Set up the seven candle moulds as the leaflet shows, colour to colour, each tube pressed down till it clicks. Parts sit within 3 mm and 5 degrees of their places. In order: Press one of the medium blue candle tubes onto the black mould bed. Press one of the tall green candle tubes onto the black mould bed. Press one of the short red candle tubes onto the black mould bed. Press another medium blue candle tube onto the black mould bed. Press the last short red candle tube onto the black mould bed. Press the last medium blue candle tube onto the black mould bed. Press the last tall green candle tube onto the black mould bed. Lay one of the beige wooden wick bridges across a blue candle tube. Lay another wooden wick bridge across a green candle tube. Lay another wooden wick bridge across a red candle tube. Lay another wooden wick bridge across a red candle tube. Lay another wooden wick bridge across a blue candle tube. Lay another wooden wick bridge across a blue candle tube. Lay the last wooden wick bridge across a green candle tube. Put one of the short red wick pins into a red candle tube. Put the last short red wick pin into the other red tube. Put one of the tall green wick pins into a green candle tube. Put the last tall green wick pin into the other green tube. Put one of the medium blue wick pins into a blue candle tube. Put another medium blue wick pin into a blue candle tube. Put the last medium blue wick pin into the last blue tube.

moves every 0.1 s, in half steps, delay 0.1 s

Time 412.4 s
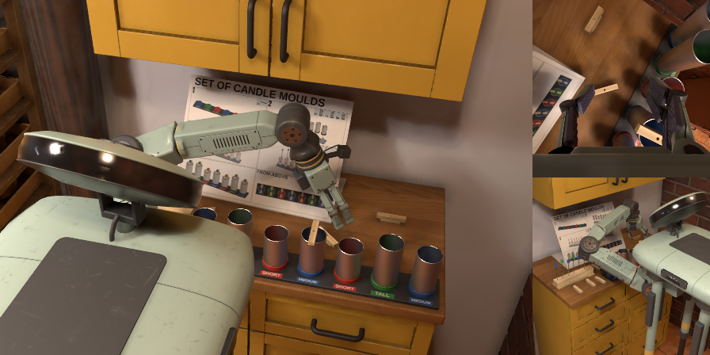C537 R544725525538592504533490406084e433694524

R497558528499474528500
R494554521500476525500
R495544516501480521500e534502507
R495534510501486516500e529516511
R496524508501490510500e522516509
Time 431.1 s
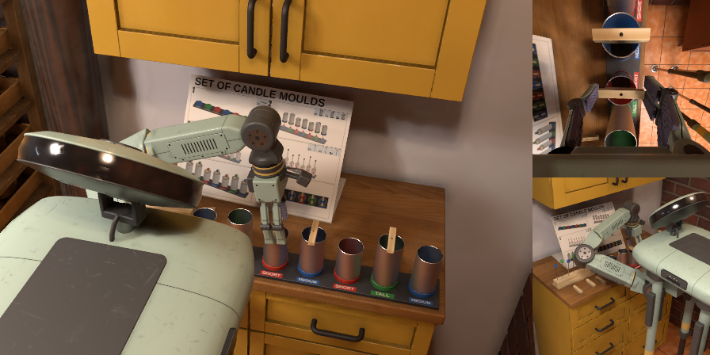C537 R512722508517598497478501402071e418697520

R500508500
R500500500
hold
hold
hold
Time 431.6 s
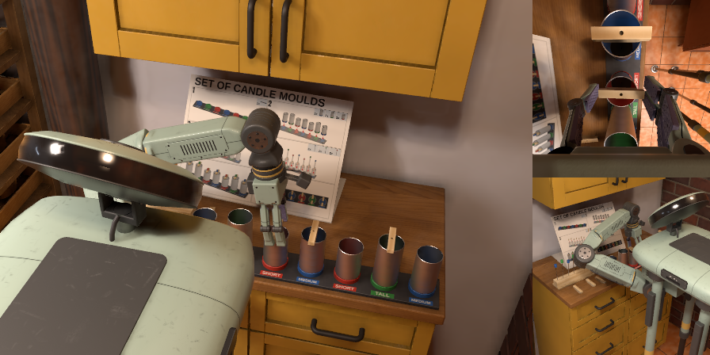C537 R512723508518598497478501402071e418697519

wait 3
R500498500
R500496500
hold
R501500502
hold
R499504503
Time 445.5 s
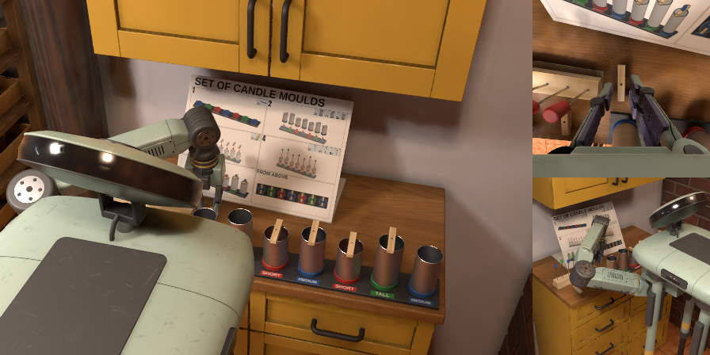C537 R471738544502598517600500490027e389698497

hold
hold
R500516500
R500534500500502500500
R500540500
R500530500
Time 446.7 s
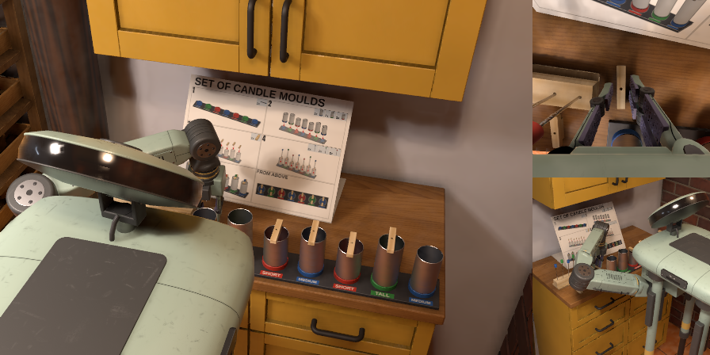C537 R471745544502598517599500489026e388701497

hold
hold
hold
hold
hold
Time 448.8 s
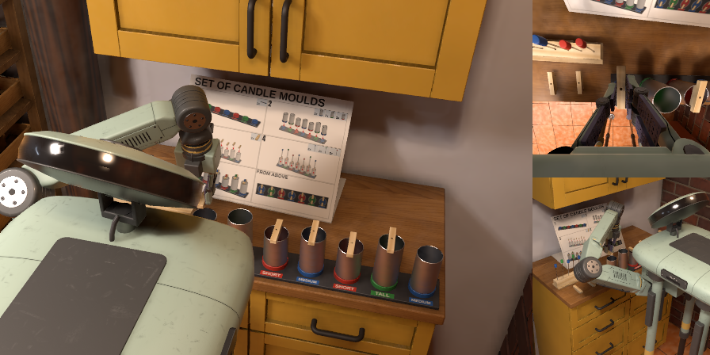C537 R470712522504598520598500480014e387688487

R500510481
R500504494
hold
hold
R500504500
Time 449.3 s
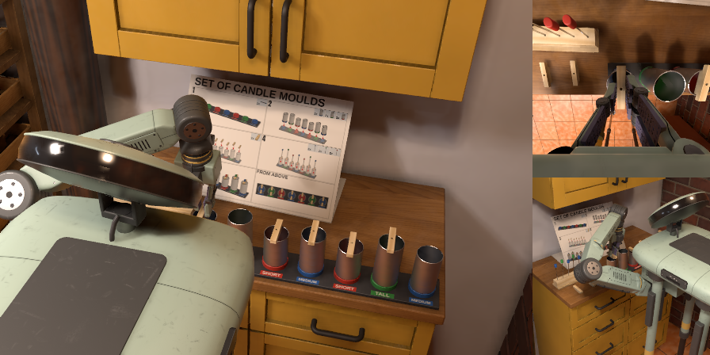C537 R470715516504599517598500478014e386688486

R500508500
R500510500
R501510502
R501512502
R500512500
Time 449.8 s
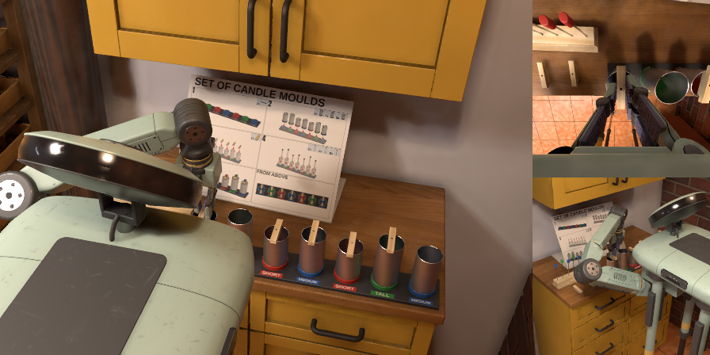C537 R470717516503599517598500478014e386689486

R500508500
R500504500
hold
hold
R500500500500500500510
R500500500500500500508
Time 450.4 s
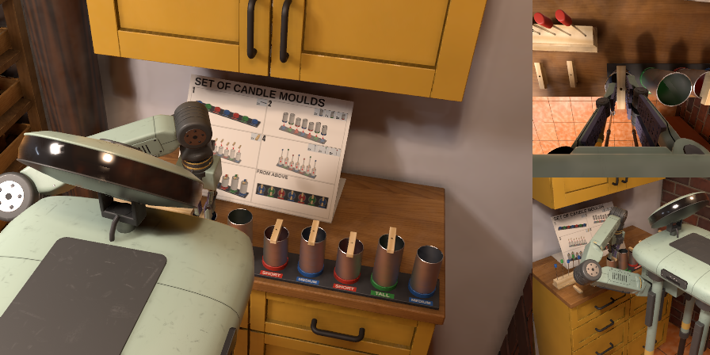C537 R471719517504599517598500478014e386690486

hold
hold
hold
hold
R496482499500502500500
R492464501500506500500
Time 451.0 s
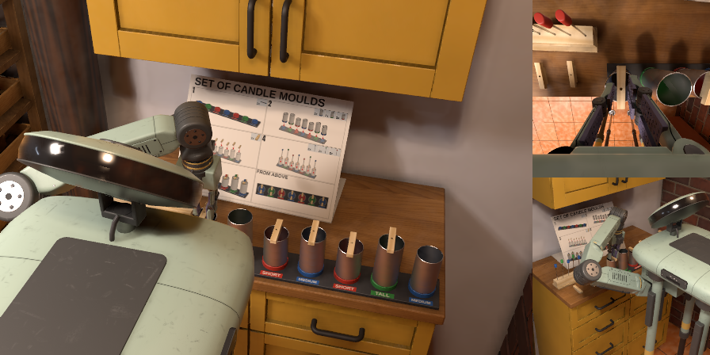C537 R470719517504599517598500478022e386690486

R483464506499516498500
R472476510498526501540e489514493
R462486513498534501540e480510473
R458494512498536501540e477512470
R454502514498540501540e474516467
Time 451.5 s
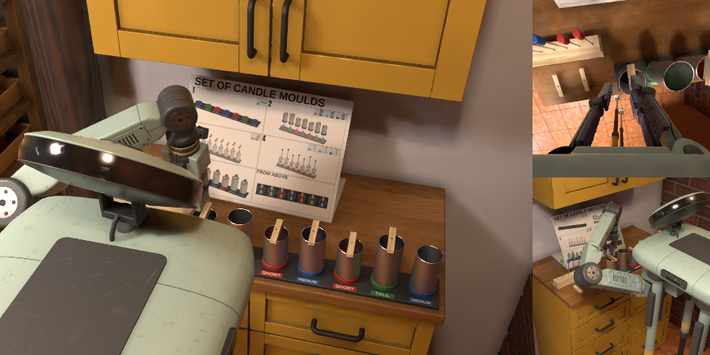C537 R463711519508599514590499455037e382692482

R454512514498540501540e476512460
R454518514498540501538e478506453
R453520512499540503500e479508457
R453524512499540503500e480516467
R453528512498540501500e482516466
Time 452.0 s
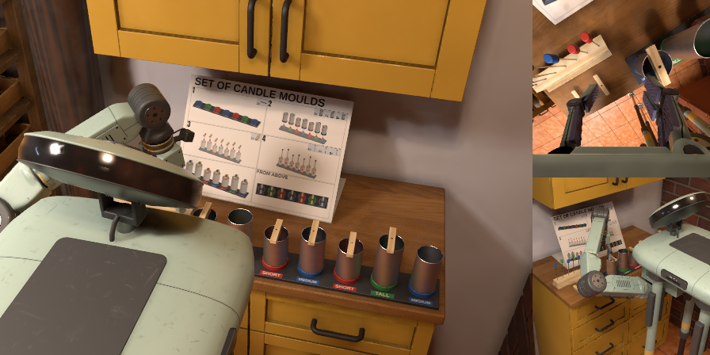C537 R450716522511599509567499426081e376695472

R455528511500540500500e484508459
R455528509500540500500e484512465
R453530510500542500500e487512468
R453532512500540500500e490504465
R453532512502540499500e491506467
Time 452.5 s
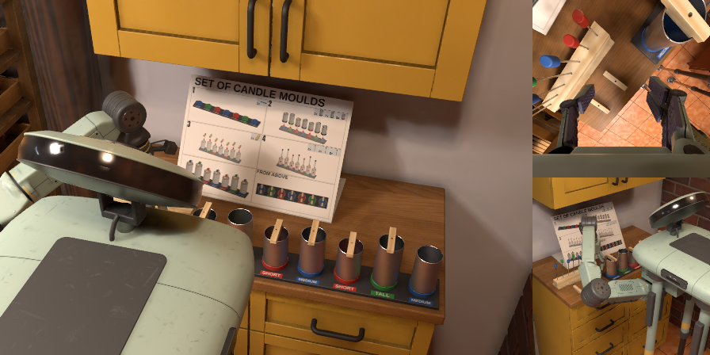C537 R440723525514599504539498408084e373698465

R455532509502540499500e493506473
R455534509502540499500e492510477
R453534512502540499500e495506479
R455532511502538499500e494510483
R456532509502538499500e494516489
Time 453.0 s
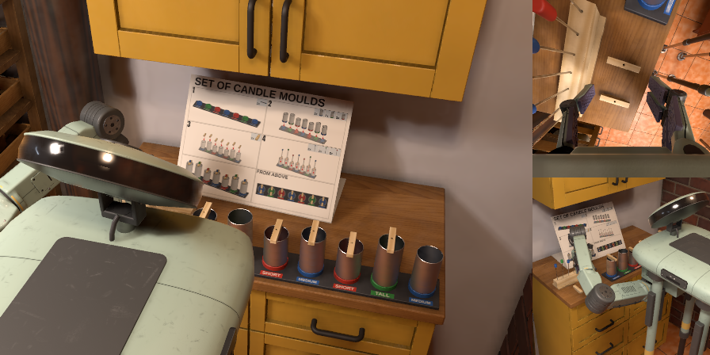C537 R427732528516599499504499400084e370700458

R460530507502536499500e494514489
R467526507502530499500e498502488
R474520505502522499500e499500492
R482512502500514500500
R490506501500506500500
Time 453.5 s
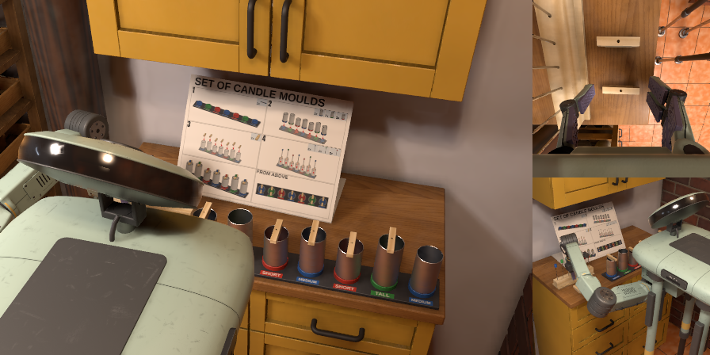C537 R419739530517599496477500403084e369703455

R498502501500502500500
hold
hold
R500518500
R500534500
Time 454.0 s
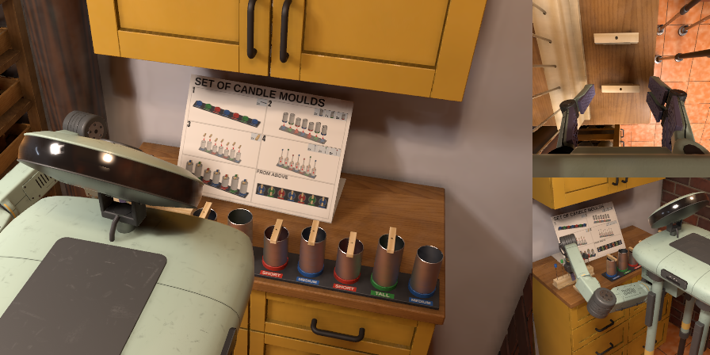C537 R418739530517599496475500403084e369704455

R500538500
R500528500
R500516500
hold
hold
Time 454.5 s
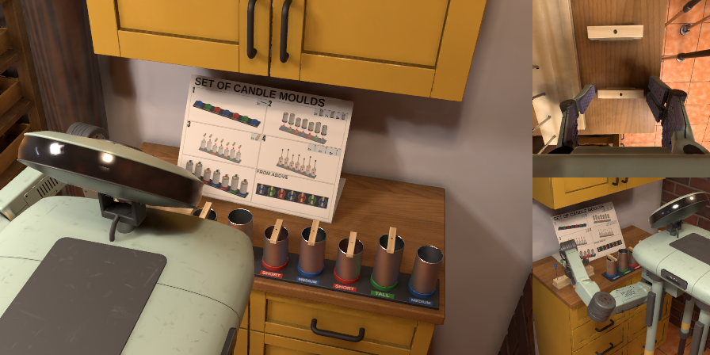C537 R418747530517599496475500403084e368708454

R500500500500500500474
hold
hold
hold
hold
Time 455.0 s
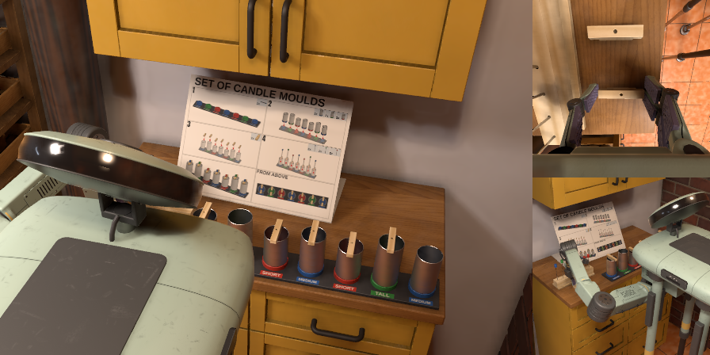C537 R418747530516599496475500403072e368708454

hold
hold
hold
R502480499
R508458499
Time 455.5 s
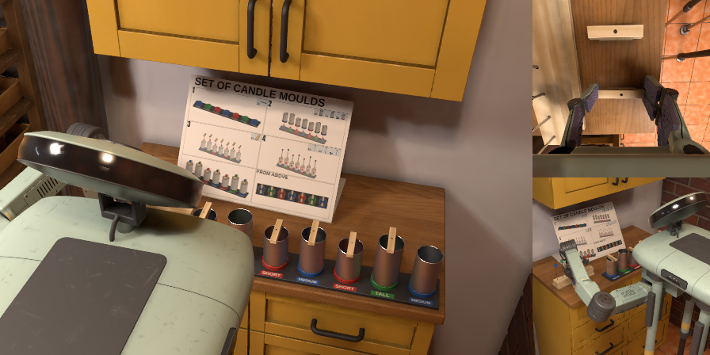C537 R418745530517599496475500403071e368707454

R527438499
R547430496502500499500
R568428494
R582430491e524444528
R594434489501500497500e529442530
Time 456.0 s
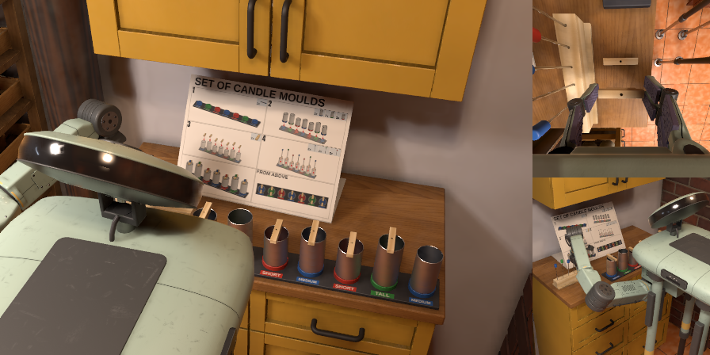C537 R431728528516599497476501403071e373695460

R599440487e526464544
R602446484501500496500e524480557
R604454482501500496500e523494568
R602462478500502494500e527494567
R605468473499502492500e532484557
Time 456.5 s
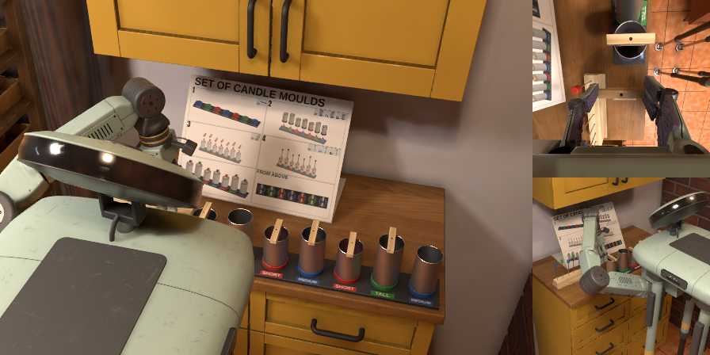C537 R456715524518598498476503403071e378689471

R606476470499502492500e536474549
R610482469499504492500e538490563
R609486467499504490500e542510581
R609492467498504488500e549510581
R610496464499504490500e557508580
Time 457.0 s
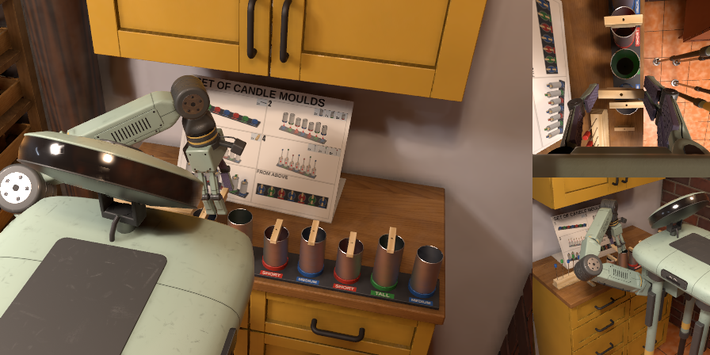C537 R483710516525597497473503404071e389686488

R612498464499504490500e566508581
R610498469497504491500e575514584
R610500469497506491500e588518584
R610502471497506492500e596518577
R614500469496506493500e607518573
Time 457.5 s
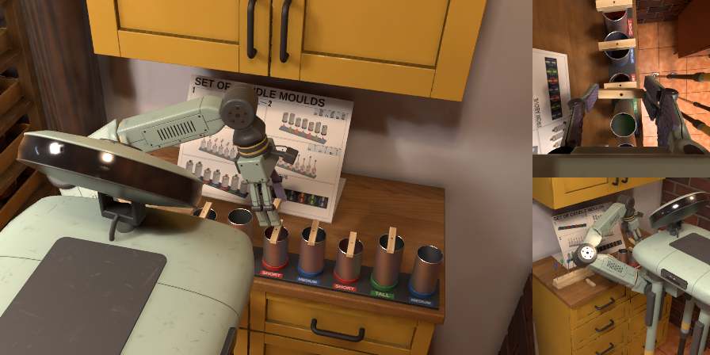C537 R515709506532595493469503405071e413689513

R615498471496504495500e611506559
R612500475497502497500e616508549
R612498475497502497500e618502536
R611498477497502499500e622508528
R613496478499498503500e625492512
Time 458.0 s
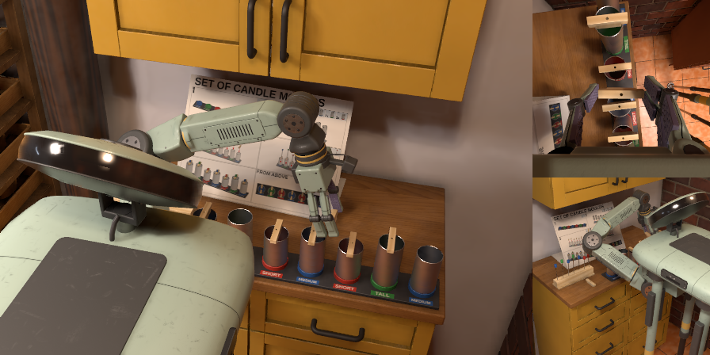C537 R542709499533594489466500406071e438690523

R611496479502496506500e627492501
R611496479503494508500e631490489
R612502481503494509500e627486476
R609510484504492511500e619478464
R605520485506490513500e612482457
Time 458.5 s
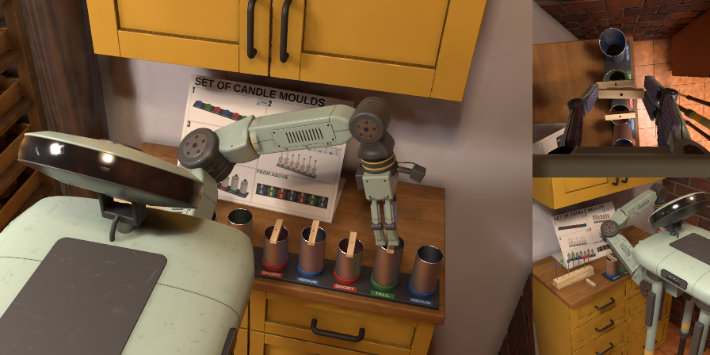C537 R574709492524597490471498404071e479686520

R590530490506490511500
R574534494505490509500
R554532498504492507500
R534524501
R516514503503498501500
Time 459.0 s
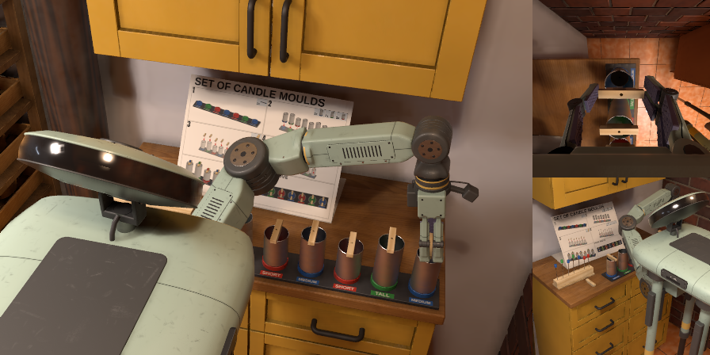C537 R590715490516599495477499403071e497686512

hold
hold
hold
R501502502
R501506502
R500510500
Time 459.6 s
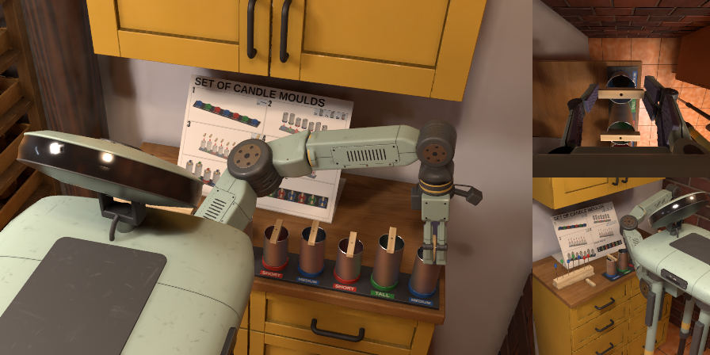C537 R592717490516599496478500402071e498686511

R500512500
R500512500
R501512502
R501508502
hold
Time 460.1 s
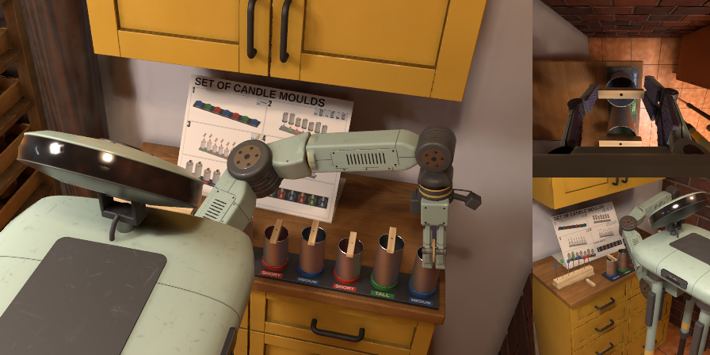C537 R592720490516599496478500402071e498688512

hold
hold
R500500500500498500510
R500500500500498500509
R500500500500500500500
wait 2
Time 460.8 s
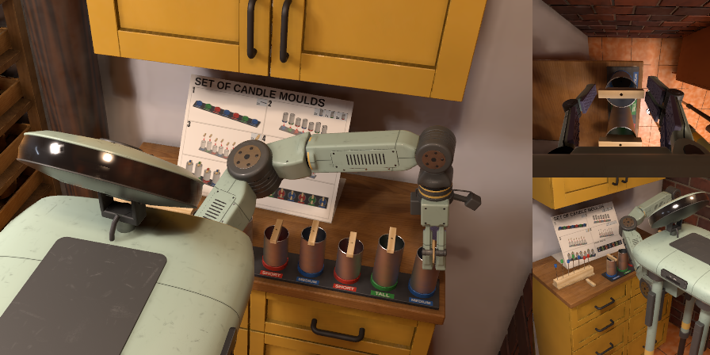C537 R592720490516599496479500402080e498688512

hold
R496482499
R490466501500500500504
R472460503502502499500
R449466507
R424468511502504499500
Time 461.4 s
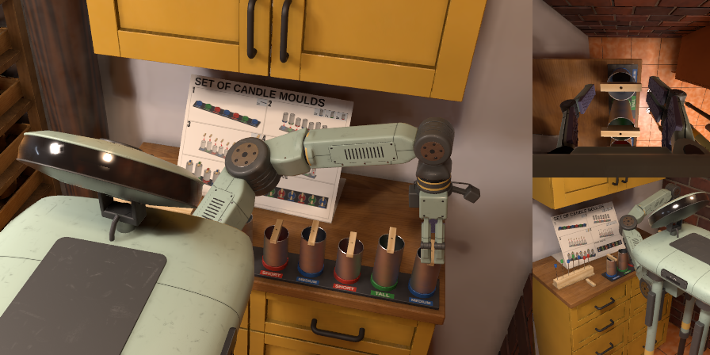C537 R589715491516599497478500402084e496685512

R407474517503504501500
R395482521503504501500
R391488522503504501500
R390494525503506503500
R391498527
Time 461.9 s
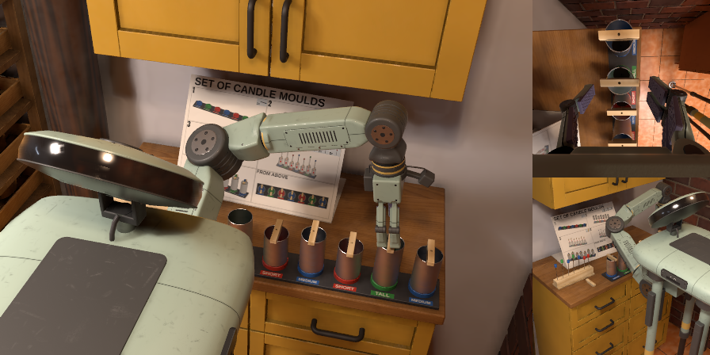C537 R566709495517598499475503403084e474682519

R393502526503504503500
R391504527
R393504526503502503500e406528511
R391506527503502503500
R392504524504502501500
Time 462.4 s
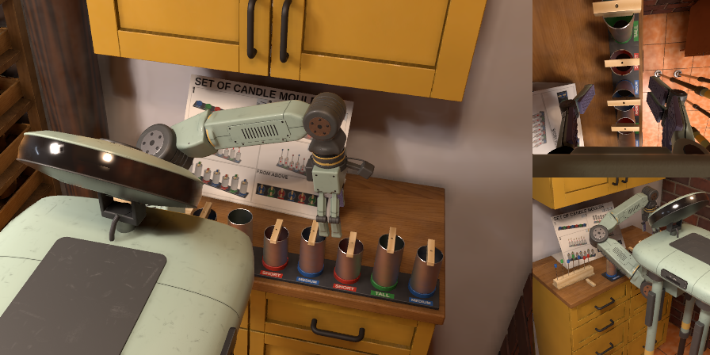C537 R538709502516599502472506404084e448687523

R389504521504500501500
R390500519504498501500e388510469
R391500516503498501500e388504456
R389498515502498499500e380502440
R391500514502498499500e383504430
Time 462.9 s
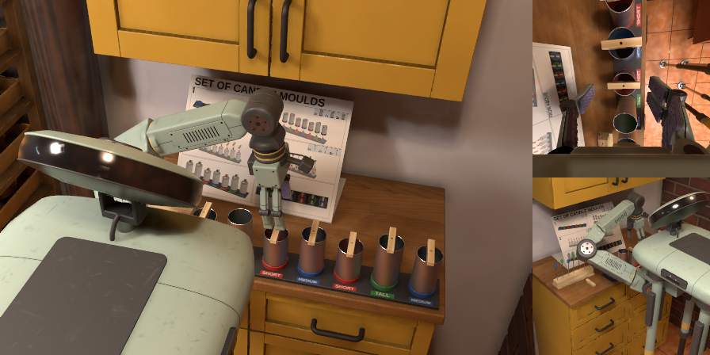C537 R509709508517598506472511405084e420692518

R391504514502496499500e386508421
R392508512501496497500e390510407
R393516515499496498500e395512396
R394522517499496498500e409516394
R400534522497496499500e427524403
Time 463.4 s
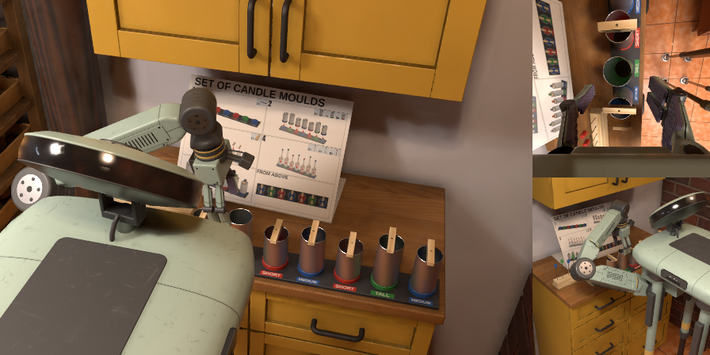C537 R481711512520598508475513404084e390695496

R408542523496496501500e439524409
R410552527494498502500e453516411
R415556529492498503500e463514422
R418564532491498503500e472508431
R427564533491500503500e483512455
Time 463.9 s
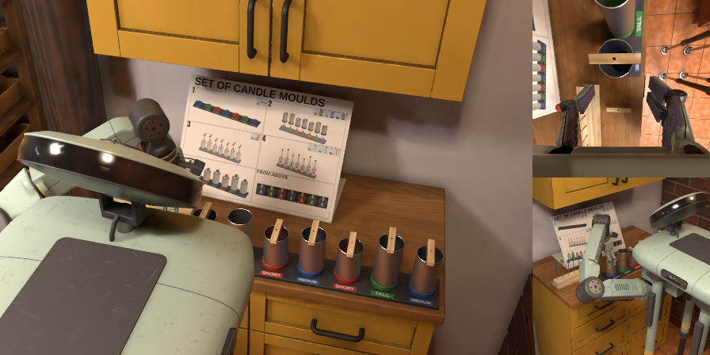C537 R454725519520598504478508403084e373702469

R438558530493500504500
R448552526493500504500e492512484
R462540519495500504500e501488483
R475526513497500503500e502486487
R487514506499500503500
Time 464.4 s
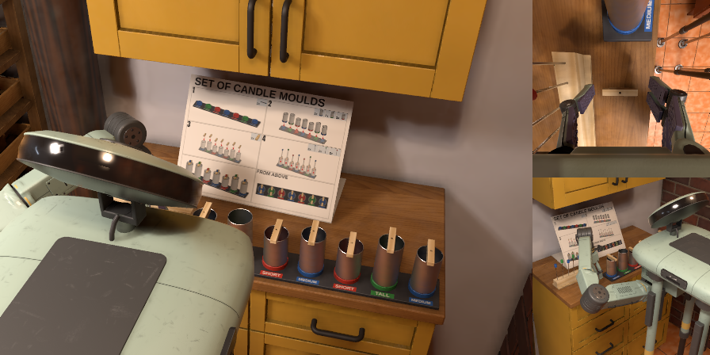C537 R440738526518598496477500403084e371703464

R495504504
hold
hold
R502518499
R502534499
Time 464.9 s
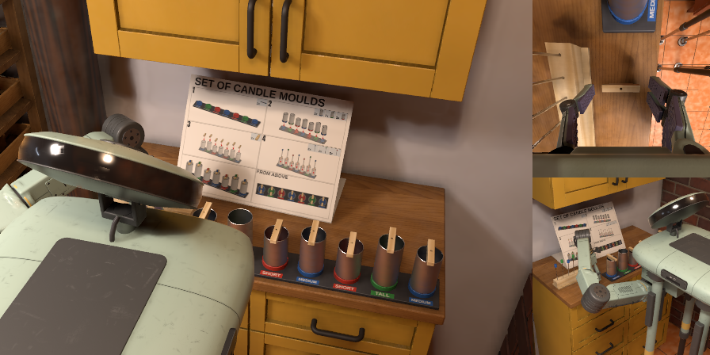C537 R439739526517598496477500403084e371703464

R500538500
R500530500
R500516500
R500506500
hold
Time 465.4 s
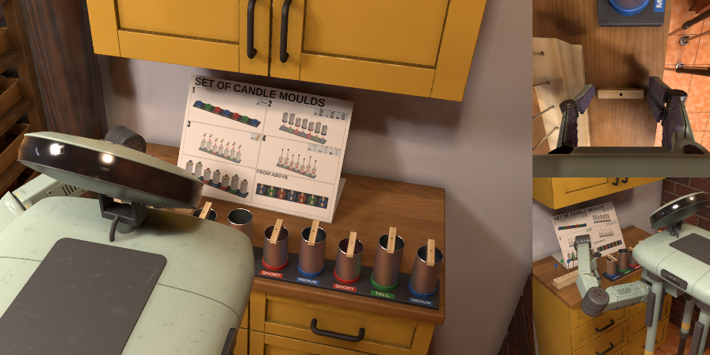C537 R439747526517598496477500403084e370707464

R500500500500500500474
hold
hold
hold
hold
hold
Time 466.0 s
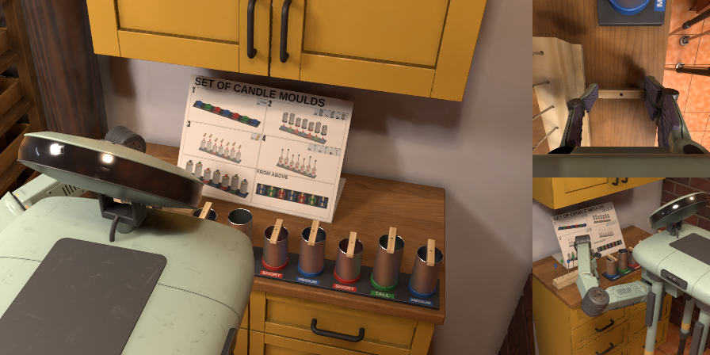C537 R439747526517598496477500403071e370707464

hold
hold
hold
hold
R502480499
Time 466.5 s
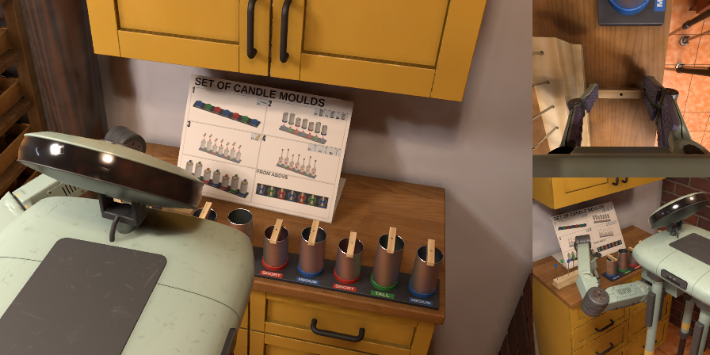C537 R439747526517598496477500403071e370707464

R506458498
R520438495503498501500
R537426492503496501500
R556416489e527436523
R568412489502498499500e535430528
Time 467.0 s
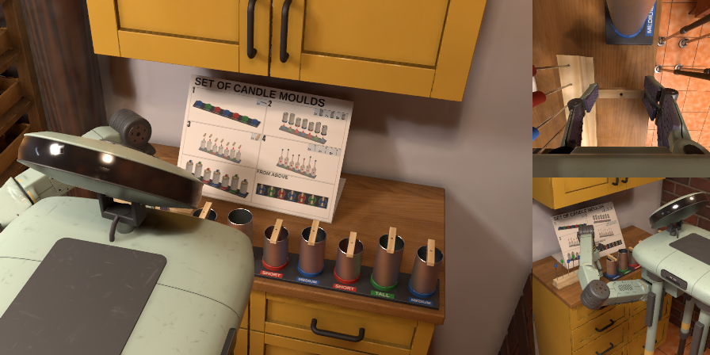C537 R445733525516599498479501402071e372700465

R575414489e534452545
R580418487501500497500e535470560
R585434484501502496500e539472559
R594448478498502494500e542482568
R602468471497502492500e545482565
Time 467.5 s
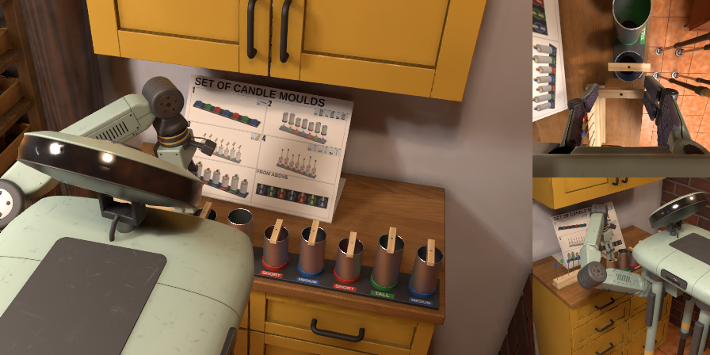C537 R468711521518598499479503402071e384686480

R602486470496502495500e546488567
R589504470e545496563
R574514475498500501500e543506564
R553518482499500503500e538512555
R538516487499500503500e530506538
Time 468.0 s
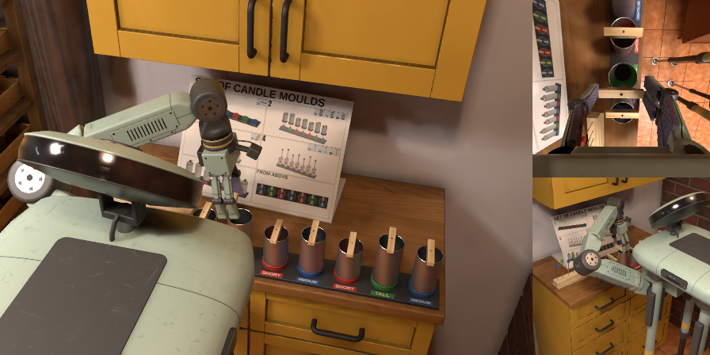C537 R489711513518598497478501402071e396685497

R519510494499500503500
hold
hold
hold
R500502500
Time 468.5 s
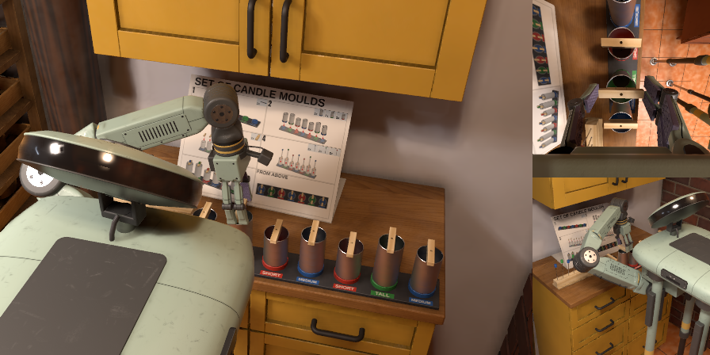C537 R492713513517598496478500402071e398685499

R500508500
R500510500
R500510500
R499510498
R499512498
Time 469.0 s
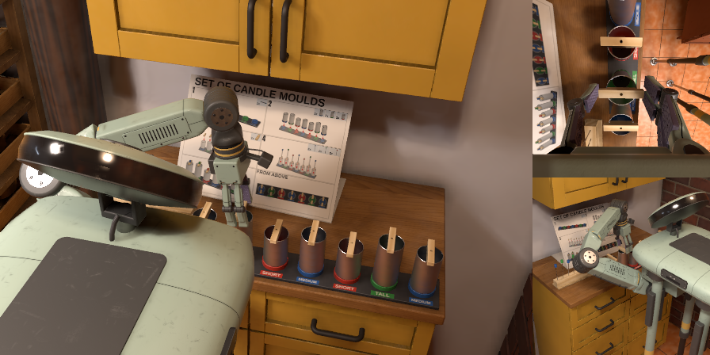C537 R492715512517599496478500402071e398686499

R500510500
hold
R500500500
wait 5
R500500500500500500510
R500500500502500499509
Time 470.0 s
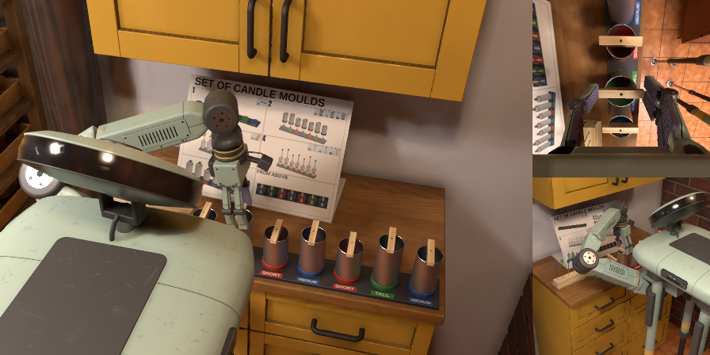C537 R492716512517598496479500402071e398686499

hold
hold
hold
hold
R499482503499500498500
R495466504499498496500
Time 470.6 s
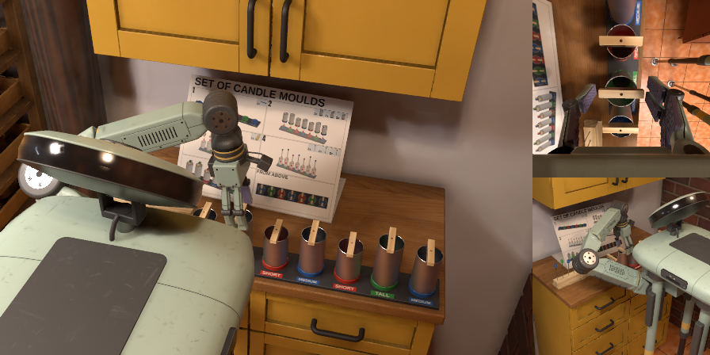C537 R491715513518598497479501402080e397686499

R483464512501494491500
R470474523503488484460
R457484536505482477460
R448492545504480473460
R444498547505478471460
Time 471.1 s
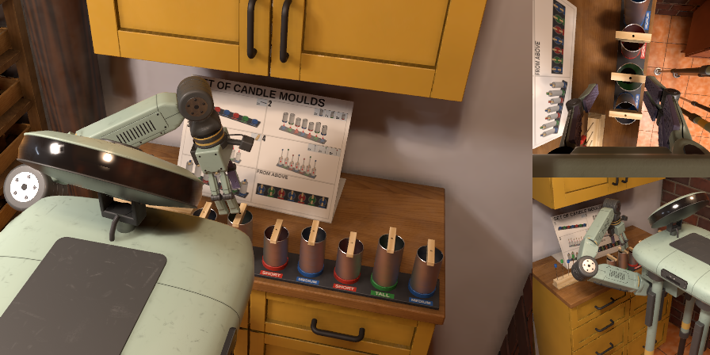C537 R485709518531595501489505401070e391691495

R442502547504478469460
R442504547502478470464
R441506550502478468500
R442508547502480468500
R442508545500480468500
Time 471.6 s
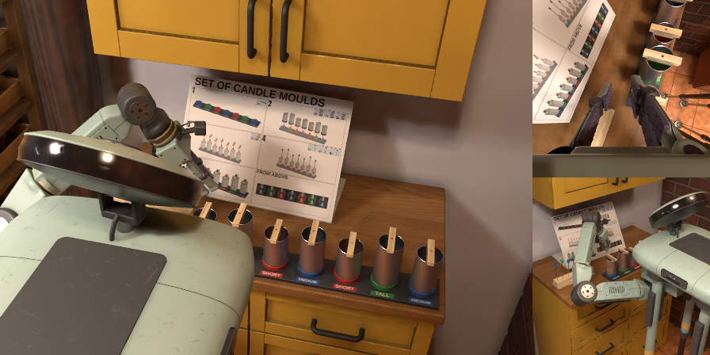C537 R469709531555583512510507401026e377711484

R443510543500482468500
R447512541498482469500
R452514538499484471500
R460516531499488477500
R474514522499492484500
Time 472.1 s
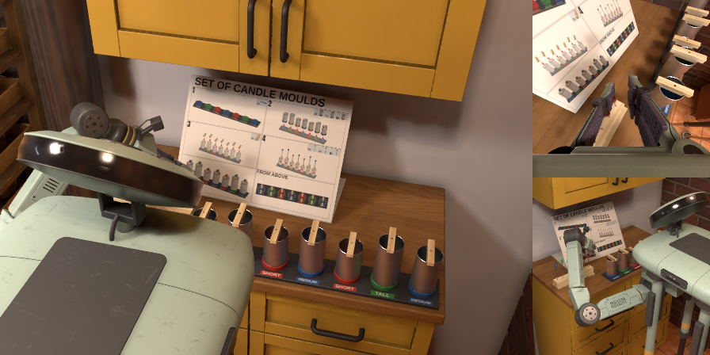C537 R456712542573565520527500404021e371732476

R480512515498494488500e496526482
Re499512490
R496500501499498498500
R502500499
hold
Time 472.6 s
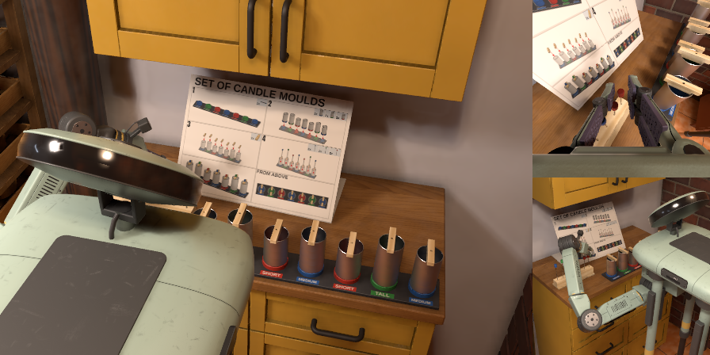C537 R452714544577559523530497405021e371739473

R501502502
R507512502
R514526504
R514528504
R511524502
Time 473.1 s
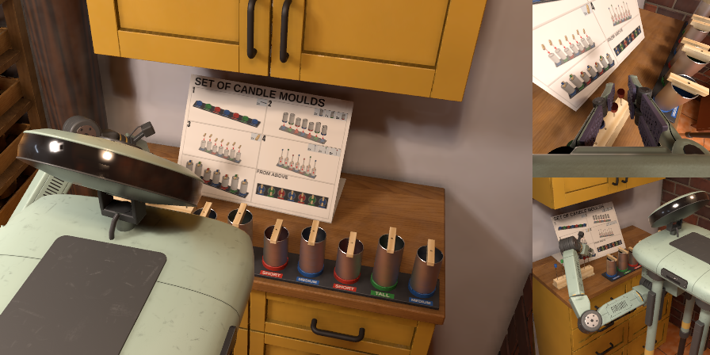C537 R454719545577559523530497405021e372741473

hold
hold
R500500500
R500500500498500501485
hold
hold
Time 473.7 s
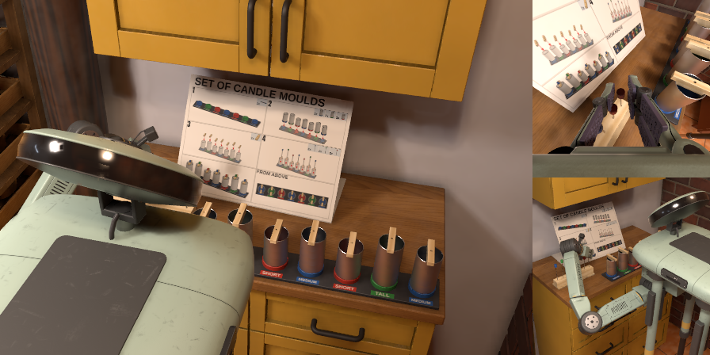C537 R455720545577560522530496405017e372742473

hold
hold
hold
hold
hold
